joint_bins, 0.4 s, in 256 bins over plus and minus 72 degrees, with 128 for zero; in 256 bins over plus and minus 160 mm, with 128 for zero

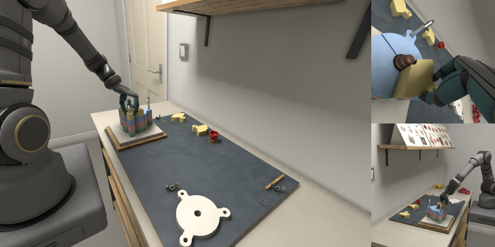R joints -55 18 2 110 -43 68 102, 350 240 142, -10 -21 -97, 89 -45 1, 12, tips 14 22 104, 13 54 106, 6 38 52. Torso joints 570. Base. Camera 169 -379 409, 53 72 -45, 82 -57 5

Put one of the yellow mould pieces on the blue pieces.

130 125 128 117 130 135 116 69 127 123 128 128 136 127 128 126 133 128 128 128 128
